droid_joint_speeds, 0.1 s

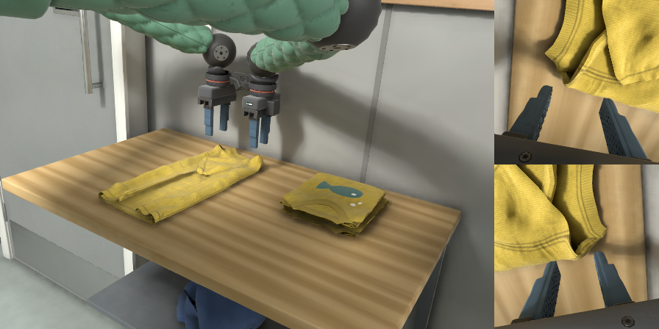R joints 83 19 -103 66 91 -74 -43, 948 -61 898, -2 0 -100, 100 1 -2, 38. L joints 89 19 -115 67 101 -67 -44, 950 80 901, -2 0 -100, -100 0 2, 53. Torso joints 781. Base. Camera -13 -658 1283, 78 51 -37, 56 -82 5

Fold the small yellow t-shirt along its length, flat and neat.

[-0.08, -0.09, 0.01, -0.23, 0.02, 0.02, -0.14, 0.49, -0.05, -0.11, -0.11, -0.22, 0.14, 0.07, -0.14, 0.46, 0.011, 0.000, 0.000, 0.00]
